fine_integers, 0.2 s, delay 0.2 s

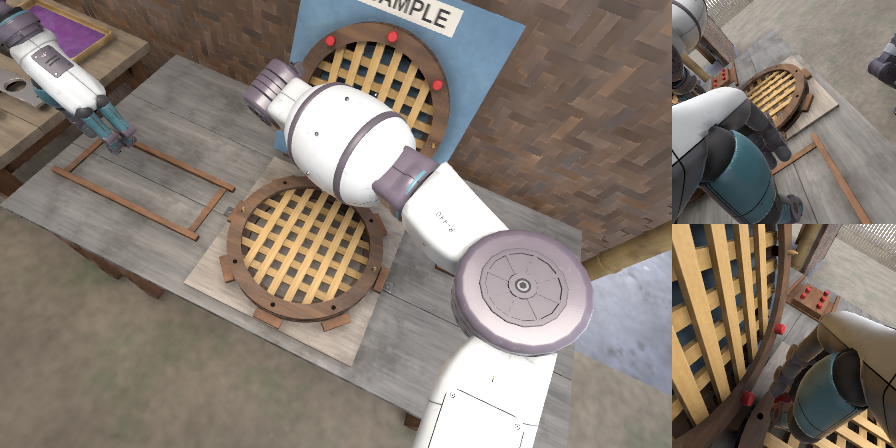R 843 34 122, 14 -1 -99, 10 -99 2, 5, tips 22 45 152, 33 69 154, 9 71 154. L 655 445 201, 1 -2 -100, 8 100 -2, 42, tips 21 -26 153, 29 -89 154, 6 -89 155. Base. Camera 386 -57 729, 48 7 -87, 37 -92 13
84279,3402,12216,31166,1555,2255,514,2206,4460,15222,3343,6928,15409,854,7100,15415,65511,44476,20099,1298,31243,-372,4229,2082,-2624,15323,2944,-8873,15414,621,-8913,15452,0,0,0

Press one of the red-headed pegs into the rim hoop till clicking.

84298,3551,11317,31199,1615,2318,0,2206,5761,14822,3243,6228,15209,854,6201,15015,65494,44343,20153,1297,31240,-369,4237,2091,-2624,15329,2940,-8801,15409,624,-8919,15448,-7,-7,0
